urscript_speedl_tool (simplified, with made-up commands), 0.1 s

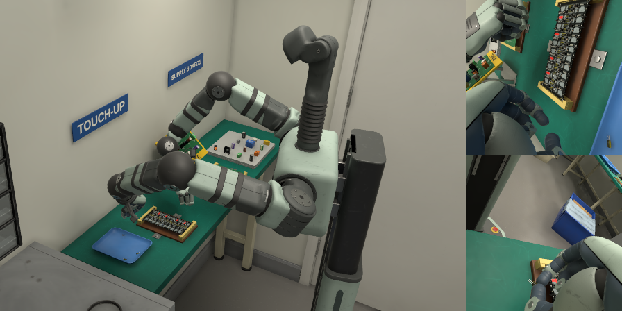R -67 996 1402, 15 98 8, 43 1 -90, 0, tips 15 32 91, 16 44 92, 5 37 56, -8 35 51. L -240 972 1291, -35 92 19, -59 -6 -80, 5, tips 15 -27 91, 15 -52 91, 5 -36 62, -8 -34 55. Base. Camera 1049, 4 49 87, 100 -8 0

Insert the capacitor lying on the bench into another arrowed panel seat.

right: speedl(in_tool([-0.046, 0.003, -0.019, 0.05, -0.64, -0.28]), a=5)
right: rq_move(255)
right: set_thumb([0.000, 0.000, 0.000])
right: set_index([0.000, 0.000, 0.000])
right: set_middle([0.000, 0.000, 0.000])
right: set_ring([0.000, 0.000, 0.000])
left: speedl(in_tool([0.000, 0.000, 0.000, 0.00, 0.00, 0.00]), a=5)
left: rq_move(239)
left: set_thumb([0.000, 0.000, 0.000])
left: set_index([0.000, 0.000, 0.000])
left: set_middle([0.000, 0.000, 0.000])
left: set_ring([0.000, 0.000, 0.000])
set_base([0.000, 0.000, 0.00])
